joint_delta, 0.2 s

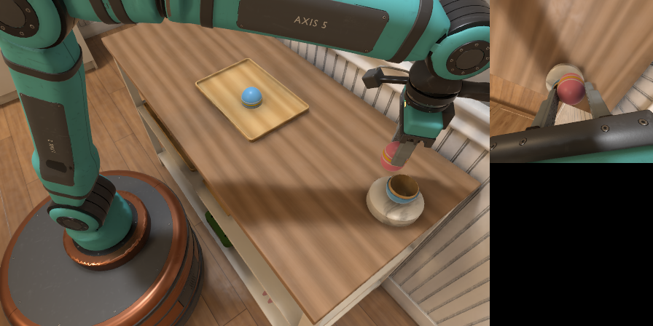R joints 37 15 87 0 78 11, 662 -446 146, 0 0 -100, 74 67 0, 43. Camera 247 -629 610, 28 54 -80, 85 -52 -5

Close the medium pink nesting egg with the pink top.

R520531460498507480486
